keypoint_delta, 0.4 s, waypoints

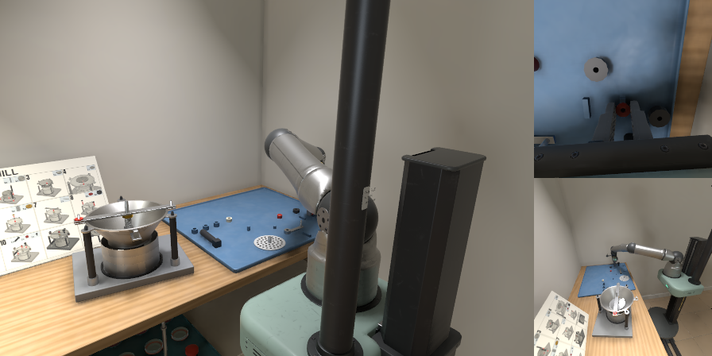R 189 542 1329, 0 100 0, 70 0 71, 19. Base. Camera 567, 1 29 96, 100 -2 0

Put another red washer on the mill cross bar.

R491480493504500504498500497 B500500500
